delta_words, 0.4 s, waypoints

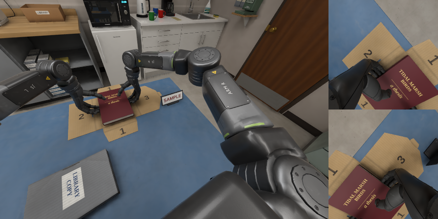R -195 437 459, -65 67 -37, 58 75 32, 53, tips 15 13 124, 21 80 125, 4 81 125, -12 81 122, -28 83 109. L -310 436 400, 67 67 32, 60 -74 29, 52, tips 15 -14 125, 21 -80 125, 4 -81 125, -12 -81 122, -28 -83 109. Base. Camera 489, 5 76 65, 100 -7 0

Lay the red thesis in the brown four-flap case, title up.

R down 12 near 3 tipnear 1 tipleft 2 close 19t500500500i500497500m500478494r500500500l500500500 L right 2 down 12 near 2 tipaway 1 tipright 2 close 12t500500500i501501500m500522494r500500500l500500500 B500500500
